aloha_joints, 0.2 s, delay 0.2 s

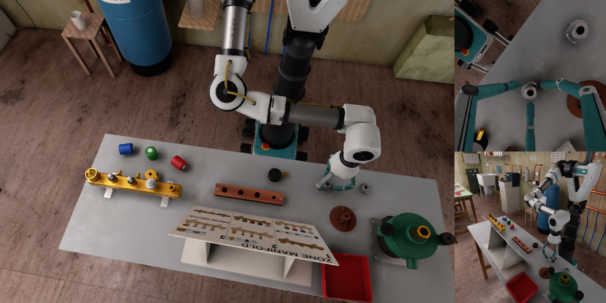R joints 56 4 -89 95 56 -91 80, 435 156 22, 0 0 -100, 98 19 0, 43, tips 0 -27 200, 24 14 200, -25 14 199. Torso joints 470. Base. Camera 825 -108 947, -44 -9 -89, -18 98 -2
[0.980, 0.075, -1.557, 1.661, 0.977, -1.592, 1.388, 0.24, 0.000, -0.027, 0.200, 0.024, 0.014, 0.200, -0.025, 0.014, 0.199, 0.470, 0.000, 0.000, 0.000]

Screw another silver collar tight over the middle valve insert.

[0.970, 0.071, -1.563, 1.641, 0.968, -1.581, 1.385, 0.09, 0.000, -0.017, 0.200, 0.015, 0.009, 0.200, -0.018, 0.010, 0.199, 0.470, 0.000, 0.000, 0.000]
